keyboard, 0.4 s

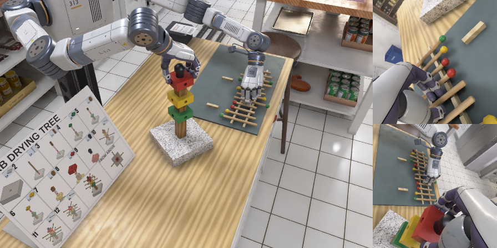R -21 591 802, 1 100 0, 82 0 57, 53, tips 14 13 124, 21 81 125, 5 80 125, -12 82 121, -28 77 109. L 252 850 999, 16 98 -7, 40 0 92, 14, tips 15 -32 125, 24 -61 125, 6 -61 125, -10 -40 66, -21 -39 59. Base. Camera 882, 0 70 71, 100 -1 0

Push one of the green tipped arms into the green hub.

R> x16 L> x14 thumb 0 -9 0 index 0 7 0 middle 0 6 1
